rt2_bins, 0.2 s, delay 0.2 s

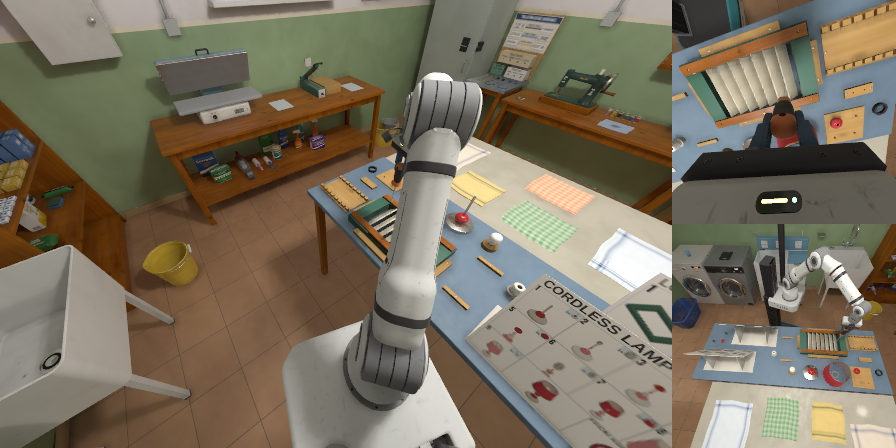R 585 -323 281, 1 0 -100, 100 9 1, 31. Base. Camera -2 125 772, 63 -21 -75, -32 -95 0

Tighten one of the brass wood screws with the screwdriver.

0 122 119 128 128 130 210 253 128 128 128
